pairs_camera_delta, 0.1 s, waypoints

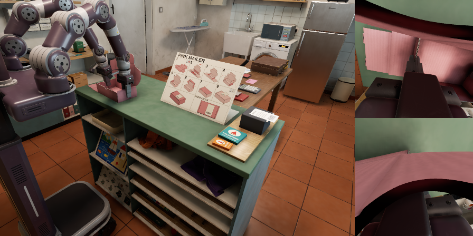R -296 -138 1254, 1 89 46, 75 30 -59, 19. L -447 -222 1371, 7 79 61, 77 34 -53, 2. Base. Camera 551, 4 -87 -50

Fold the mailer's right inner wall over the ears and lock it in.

R: position x=-2 y=+7 z=-3 rotation rx=-0.2 ry=+0.7 rz=-0.3 grip=-1 | L: position x=-2 y=+10 z=+6 rotation rx=+0.1 ry=-0.1 rz=-0.1 grip=-2 | base forward=+0 left=+1 turn_left=+0.0
